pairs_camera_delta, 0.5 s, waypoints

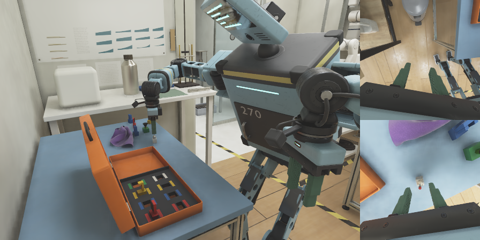R -130 48 1111, 3 94 34, -13 -34 93, 42. L 244 144 448, 2 94 34, -11 -33 94, 44. Base. Camera 1293, -3 -94 -34

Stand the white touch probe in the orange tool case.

R: position x=+2 y=+40 z=+13 rotation rx=+0.1 ry=+0.3 rz=+0.0 | L: position x=+0 y=+0 z=+0 | base forward=+0 left=+0 turn_left=+0.0
